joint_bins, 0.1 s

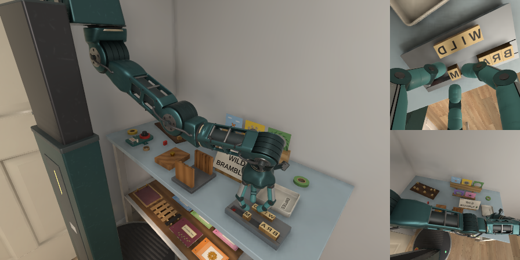R joints 88 58 37 37 -109 72, 161 -544 68, -1 -3 -100, -89 -46 2, 27, tips 0 -23 152, 16 9 152, -20 12 152. Torso joints 631. Camera -330 -689 538, 72 55 -42, 62 -79 2

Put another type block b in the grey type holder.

121 133 122 118 124 105 48 128 128 128 128 128 128 128 128 128 128
